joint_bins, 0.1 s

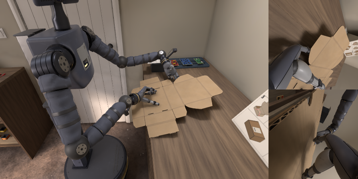R joints 10 28 -50 114 -9 -24 -42, 498 -1 889, 95 6 -30, -4 100 5, 96, tips 15 -12 123, 23 106 124, 6 106 126, -10 40 66, -21 39 60. L joints 37 22 -12 67 81 -76 71, 644 153 951, -3 -100 0, -57 2 82, 96, tips 15 12 123, 24 -105 125, 6 -107 125, -10 -40 66, -21 -39 60. Torso joints 720. Base. Camera 398 -736 1439, -3 83 -55, 100 0 -5

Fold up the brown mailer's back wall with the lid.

126 126 129 124 126 132 128 255 128 128 128 128 128 128 128 128 128 128 128 128 128 128 128 128 128 128 127 128 128 128 255 128 128 128 128 128 128 128 128 128 128 128 128 128 128 128 128 128 128 128
